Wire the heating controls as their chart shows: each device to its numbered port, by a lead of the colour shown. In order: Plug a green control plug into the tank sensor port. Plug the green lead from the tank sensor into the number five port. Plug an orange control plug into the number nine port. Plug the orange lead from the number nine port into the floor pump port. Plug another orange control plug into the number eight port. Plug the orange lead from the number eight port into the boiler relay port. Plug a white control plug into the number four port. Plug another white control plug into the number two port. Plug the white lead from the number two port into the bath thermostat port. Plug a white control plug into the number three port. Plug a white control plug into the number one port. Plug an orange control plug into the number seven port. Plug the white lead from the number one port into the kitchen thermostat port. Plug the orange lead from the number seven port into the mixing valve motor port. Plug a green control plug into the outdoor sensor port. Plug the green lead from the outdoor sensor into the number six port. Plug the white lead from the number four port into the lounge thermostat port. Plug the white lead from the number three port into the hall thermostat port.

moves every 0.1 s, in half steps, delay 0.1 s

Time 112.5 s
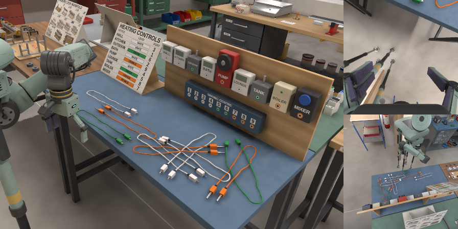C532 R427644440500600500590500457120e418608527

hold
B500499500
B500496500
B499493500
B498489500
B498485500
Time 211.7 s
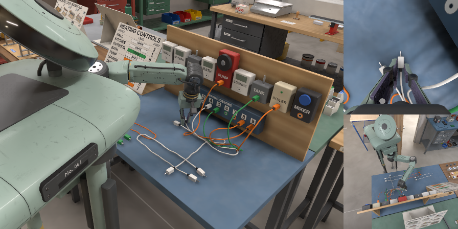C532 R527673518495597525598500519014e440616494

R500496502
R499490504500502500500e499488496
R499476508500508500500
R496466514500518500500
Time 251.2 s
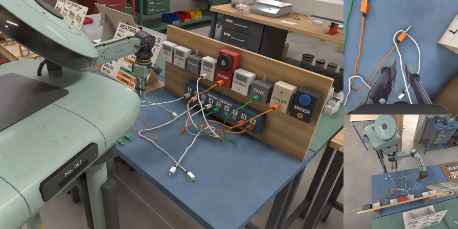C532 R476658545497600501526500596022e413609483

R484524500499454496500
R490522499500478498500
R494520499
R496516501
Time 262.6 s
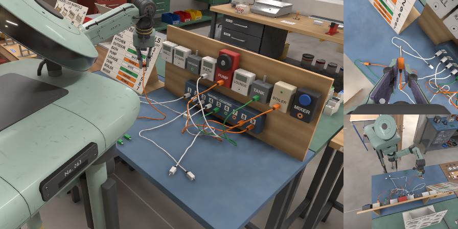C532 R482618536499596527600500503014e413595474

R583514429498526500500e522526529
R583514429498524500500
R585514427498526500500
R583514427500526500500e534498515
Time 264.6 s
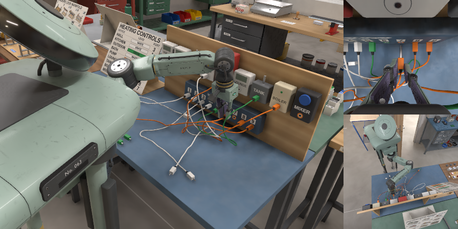C532 R563651495519596518570500428014e464612492

R503534505
R502518502
R500508500
hold
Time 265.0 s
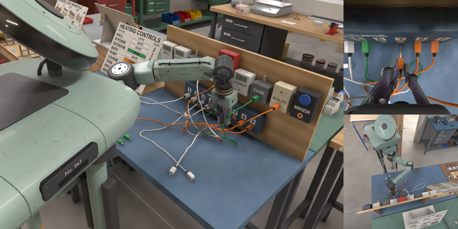C532 R564657496519596518570500428014e464616494

hold
hold
R502500502
R503500505
R505500507
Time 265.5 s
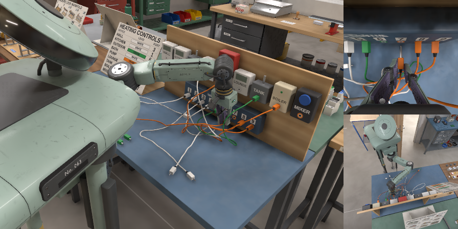C532 R564657496519596518570500428014e464617494

R507500507500500502500
R509500509
R512500512
R514500512
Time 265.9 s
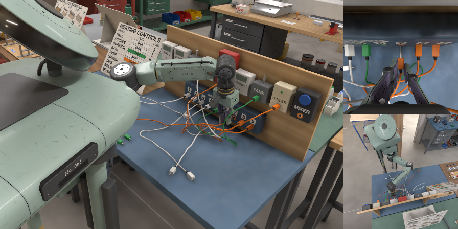C532 R566658498518597518570500428014e466617494

R514500514
R514502514
R514502514
R516502516
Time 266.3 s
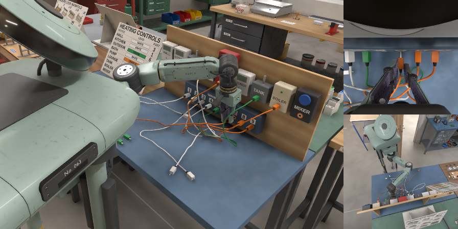C532 R568657500518597518570500428014e469617493

R516502516
R518502519e511496495
R518502519
R512502514
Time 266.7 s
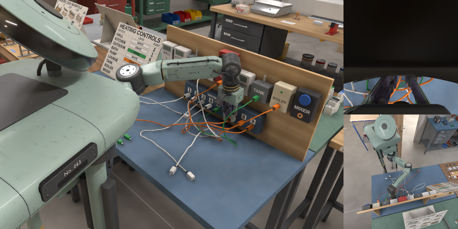C532 R571657503518597517570500428014e472617493

hold
R507502507
R503502505
R500502502
R498502500
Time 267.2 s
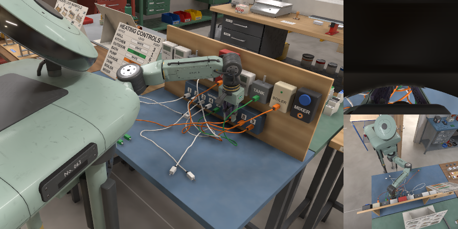C532 R571657503518597518570500428014e472617492

R498502498
hold
hold
hold
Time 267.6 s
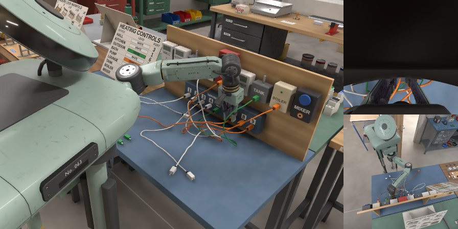C532 R571657503519596519570500428014e471617493

hold
hold
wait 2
R498502498498500500514
R496502497498500500512
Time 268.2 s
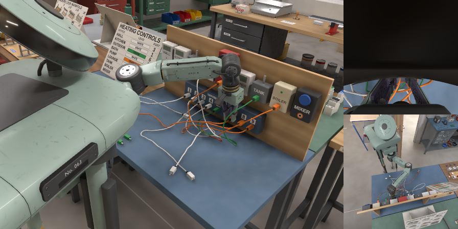C532 R571657503519596519570500428014e471617493

hold
R500500500
hold
hold
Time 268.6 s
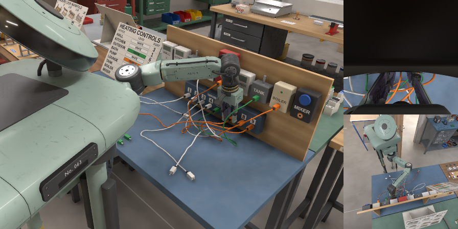C532 R571658503519597518570500428026e471617493

R498498500
R496494497
R493488493
R482464483
